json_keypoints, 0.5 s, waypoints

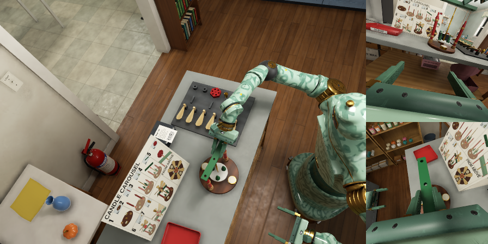R 655 29 250, 37 63 -68, 86 -51 0, 27. L 432 289 17, 87 -47 -17, -47 -88 4, 110. Base. Camera 598 398 1263, 18 -46 -87, -98 1 -20
{"right": {"points": [610.3, -46.0, 331.7, 635.1, 41.4, 249.9, 675.3, 17.3, 249.7]}, "left": {"points": [328.4, 345.4, 36.9, 401.4, 231.5, 19.1, 463.0, 345.8, 14.5]}, "base": [0.0, 0.0, 0.000]}

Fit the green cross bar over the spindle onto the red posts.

{"right": {"points": [610.1, -46.6, 307.6, 646.5, 34.0, 225.8, 663.6, 23.7, 225.7]}, "left": {"points": [328.3, 345.4, 36.9, 401.4, 231.5, 19.2, 463.0, 345.9, 14.6]}, "base": [0.0, -0.1, 0.000]}
